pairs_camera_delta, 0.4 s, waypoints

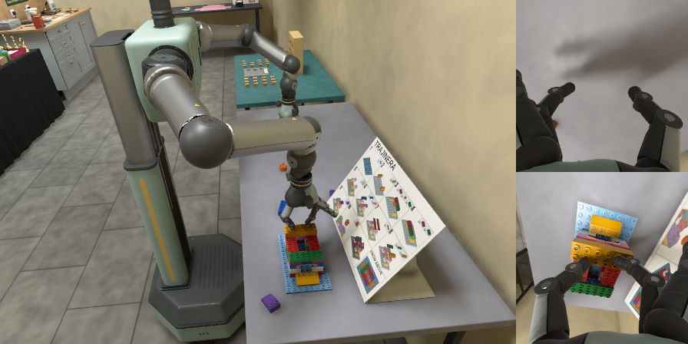R 127 152 994, 6 82 57, 93 -26 27, 32, tips 0 -26 144, 23 102 129, 0 24 146, -23 102 129. L 145 -186 1559, 6 82 57, 89 -31 35, 76, tips 0 48 145, 23 -102 129, 0 -46 146, -23 -101 131. Base. Camera 1558, -6 -82 -57

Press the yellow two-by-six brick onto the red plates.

R: position x=-6 y=+18 z=+11 rotation rx=+0.1 ry=-0.5 rz=-0.1 grip=-27 thumb thumb_x=+0 thumb_y=+13 thumb_z=-4 index index_x=+0 index_y=-5 index_z=+5 middle middle_x=+0 middle_y=-20 middle_z=-6 ring ring_x=+0 ring_y=-5 ring_z=+5 | L: position x=+1 y=+1 z=+0 rotation rx=+0.0 ry=+0.4 rz=+0.2 grip=-1 thumb thumb_x=+0 thumb_y=+0 thumb_z=+0 index index_x=+0 index_y=+1 index_z=+1 middle middle_x=+0 middle_y=+0 middle_z=+0 ring ring_x=+0 ring_y=-3 ring_z=-3 | base forward=+1 left=+0 turn_left=+0.0
